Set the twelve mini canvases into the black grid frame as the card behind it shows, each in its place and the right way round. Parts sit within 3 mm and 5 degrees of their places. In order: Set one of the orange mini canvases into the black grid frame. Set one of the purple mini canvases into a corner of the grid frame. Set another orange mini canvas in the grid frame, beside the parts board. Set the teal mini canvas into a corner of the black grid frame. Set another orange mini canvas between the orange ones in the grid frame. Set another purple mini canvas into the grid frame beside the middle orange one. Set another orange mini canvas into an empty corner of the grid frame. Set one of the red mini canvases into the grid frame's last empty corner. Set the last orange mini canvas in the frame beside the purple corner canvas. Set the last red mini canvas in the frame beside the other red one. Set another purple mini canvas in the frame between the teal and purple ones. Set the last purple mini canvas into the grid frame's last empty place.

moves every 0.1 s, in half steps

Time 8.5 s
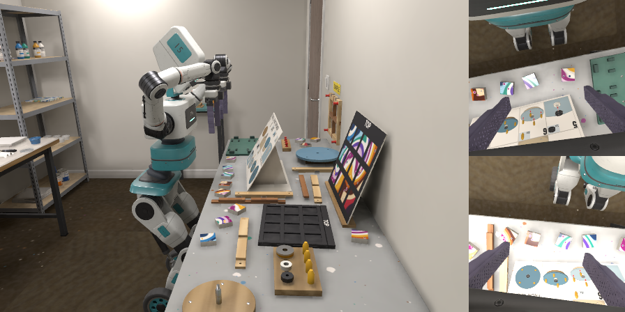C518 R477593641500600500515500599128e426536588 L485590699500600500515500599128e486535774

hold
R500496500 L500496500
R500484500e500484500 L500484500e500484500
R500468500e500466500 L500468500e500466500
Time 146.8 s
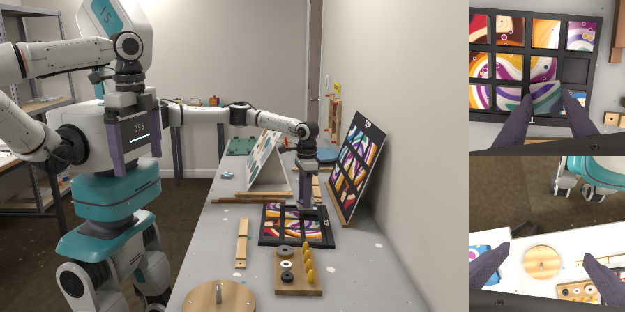C518 R442567453500600500540500592128e378511414 L558640545499600500493500600050e505569593

L529538482499530496500
L513528497499524499500
L503516503500514500500
L501506501
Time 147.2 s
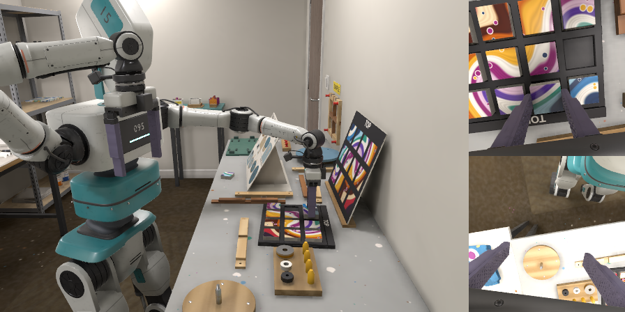C518 R442567453500600500540500592128e378511414 L564648541500600500515500599050e505572587

hold
hold
L500504503
L500510503
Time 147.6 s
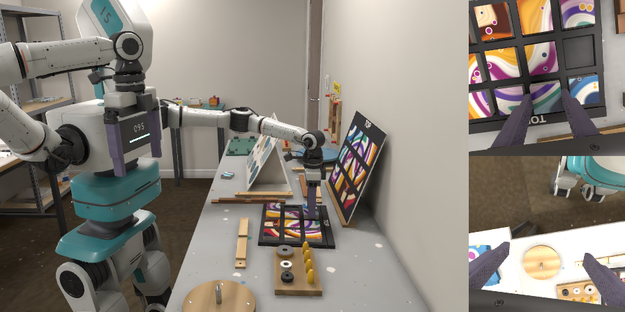C518 R442567453500600500540500592128e378511414 L564648541500600500515500599050e505572587

L501516501
L500516500500500500510
L500512500500500500505
L500508500
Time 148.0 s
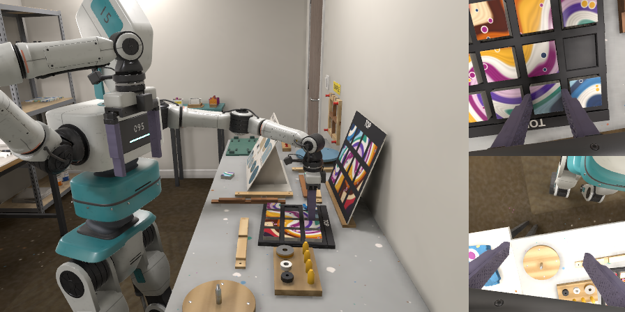C518 R442567453500600500540500592128e378511414 L564651541500600500515500599050e505573587

hold
hold
hold
hold
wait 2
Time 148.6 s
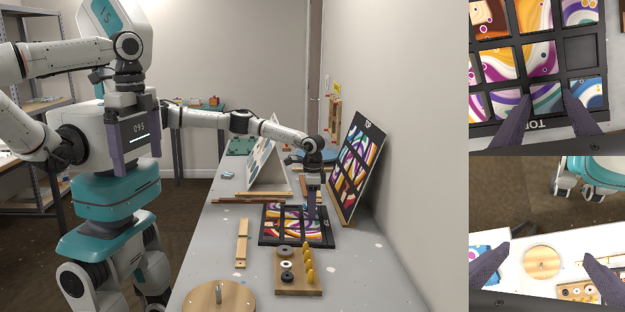C518 R442567453500600500540500592128e378511414 L564652541500600500515500599055e505573587

L500488500
L500476503
L491460511
L476450524500498500515
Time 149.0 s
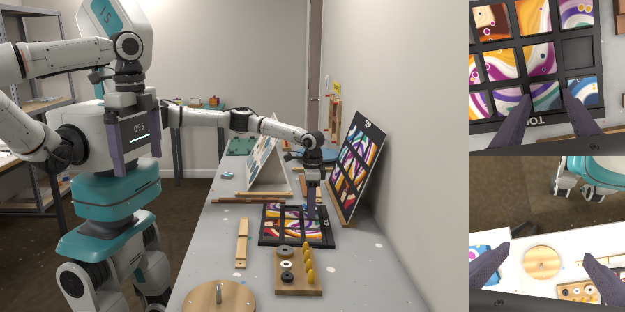C518 R442567453500600500540500592128e378511414 L564648542500600500515500599055e505571589

L453458550499488499500
L429474574500480500500
L417486584501474501500
L412494584500470503500e449490615
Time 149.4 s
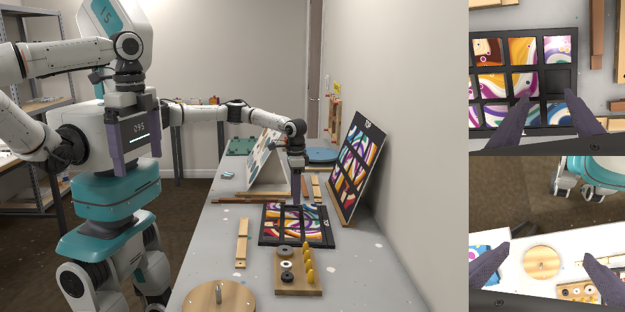C518 R442567453500600500540500592128e378511414 L550640556502600500502500600070e499568612

L410500583500468503500e441488608
L409500581500468503500
L406502581500468503500
L405502579500468503500
